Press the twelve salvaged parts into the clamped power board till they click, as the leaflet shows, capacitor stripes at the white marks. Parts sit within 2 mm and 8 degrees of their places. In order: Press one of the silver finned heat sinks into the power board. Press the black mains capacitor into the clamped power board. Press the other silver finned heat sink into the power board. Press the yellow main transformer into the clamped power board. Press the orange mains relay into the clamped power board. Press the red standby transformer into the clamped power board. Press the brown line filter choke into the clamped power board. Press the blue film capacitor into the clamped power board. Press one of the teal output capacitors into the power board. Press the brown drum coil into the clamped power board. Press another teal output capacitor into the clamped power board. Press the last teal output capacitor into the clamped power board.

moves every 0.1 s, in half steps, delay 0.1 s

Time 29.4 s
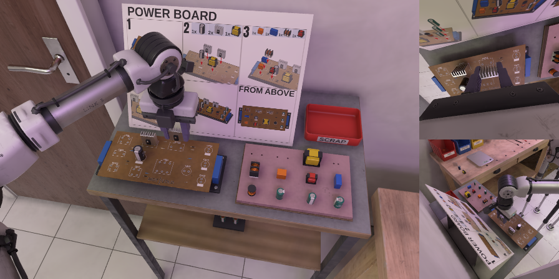C553 R470649366501600500598499480033e406595303

hold
R500500500
hold
R500502500
R502510501
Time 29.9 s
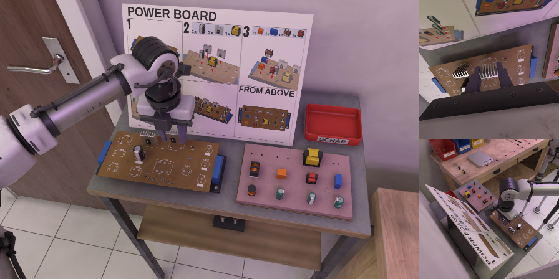C553 R469651366500600500598500480033e405596303

R502518501
R500516500
R500512500e500498500
R500510500
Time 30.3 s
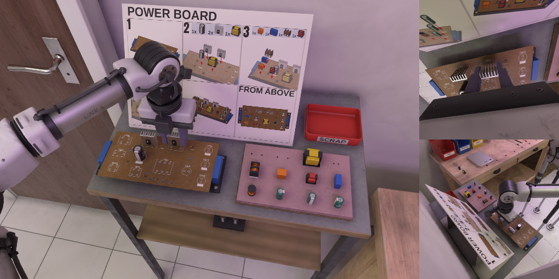C553 R469654366500600500598500480033e405598303

R501510498
hold
R500502500
hold
